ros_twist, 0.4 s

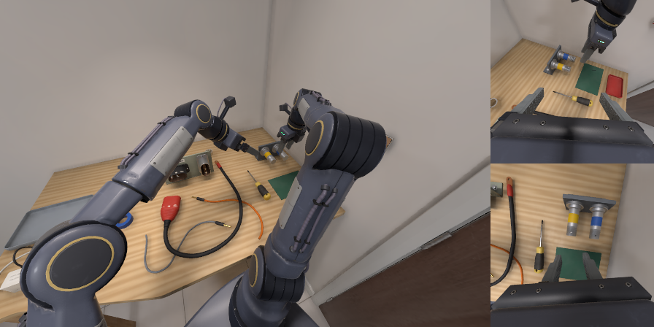R 305 -588 174, 23 -4 -97, -19 -98 0, 40. L 364 -401 257, -8 -71 -70, -99 10 0, 110. Camera 30 -63 594, 52 -53 -67, -72 -70 0

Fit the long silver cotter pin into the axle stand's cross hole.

finished: true
